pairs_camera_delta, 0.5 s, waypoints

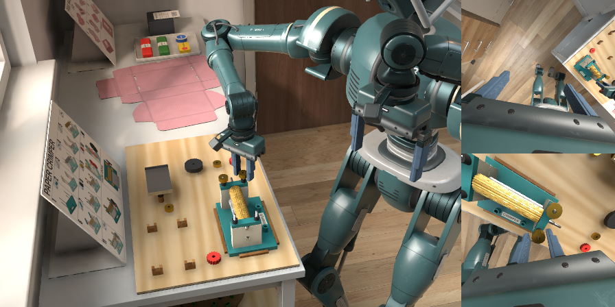R 35 51 1526, 5 81 58, -79 -32 52, 32. L 262 7 978, 4 81 58, -66 -42 63, 110. Base. Camera 1065, -4 -81 -58

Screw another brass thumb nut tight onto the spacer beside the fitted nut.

R: position x=+0 y=+0 z=+0 rotation rx=-2.6 ry=-51.8 rz=-36.8 | L: position x=+0 y=+0 z=+0 rotation rx=+0.0 ry=+0.0 rz=-0.1 | base forward=-1 left=+0 turn_left=+0.0
